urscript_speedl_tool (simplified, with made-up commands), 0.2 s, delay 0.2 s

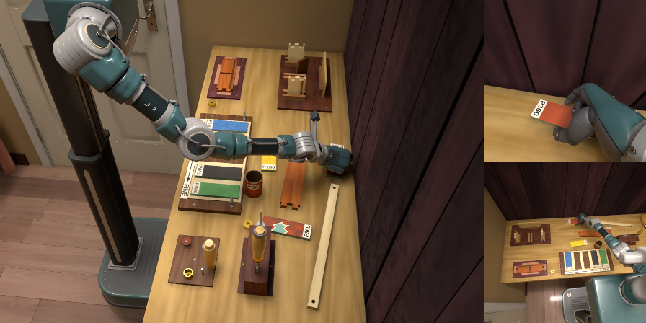R 305 1078 1002, 14 83 55, 97 -1 -22, 36, tips 15 12 124, 15 81 125, 6 44 74, -10 40 66, -22 39 59. Base. Camera 1094, 0 74 68, 100 0 0

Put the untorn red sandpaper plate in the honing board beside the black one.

speedl(in_tool([0.000, 0.000, 0.000, 0.00, 0.00, 0.00]), a=5)
rq_move(188)
set_thumb([0.000, 0.011, 0.000])
set_index([0.000, -0.018, 0.000])
set_middle([0.000, 0.000, 0.000])
set_ring([0.000, 0.000, 0.000])
set_little([0.000, 0.000, 0.000])
set_base([0.000, 0.000, 0.00])
